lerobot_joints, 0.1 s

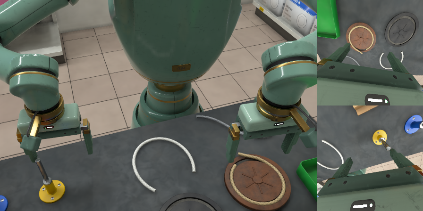R joints 58 62 -46 111 120 -127 86, 450 -344 118, 0 0 -100, 0 -100 0, 110. L joints 96 15 -85 74 124 -114 97, 558 60 163, 0 0 -100, 0 -100 0, 110. Torso joints 292. Camera 891 -206 650, -71 13 -69, 18 98 0
{"right_j1.pos": 57.8, "right_j2.pos": 61.7, "right_j3.pos": -46.3, "right_j4.pos": 111.1, "right_j5.pos": 119.9, "right_j6.pos": -127.2, "right_j7.pos": 85.6, "right_grip.pos": 100, "left_j1.pos": 96.4, "left_j2.pos": 14.8, "left_j3.pos": -85.2, "left_j4.pos": 74.5, "left_j5.pos": 123.9, "left_j6.pos": -114.1, "left_j7.pos": 97.2, "left_grip.pos": 100, "t1.pos": 291.8}

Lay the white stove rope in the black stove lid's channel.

{"right_j1.pos": 58.0, "right_j2.pos": 64.3, "right_j3.pos": -46.6, "right_j4.pos": 116.3, "right_j5.pos": 122.3, "right_j6.pos": -127.2, "right_j7.pos": 86.2, "right_grip.pos": 100, "left_j1.pos": 96.5, "left_j2.pos": 16.0, "left_j3.pos": -85.2, "left_j4.pos": 75.4, "left_j5.pos": 124.2, "left_j6.pos": -114.2, "left_j7.pos": 97.0, "left_grip.pos": 100, "t1.pos": 291.8}
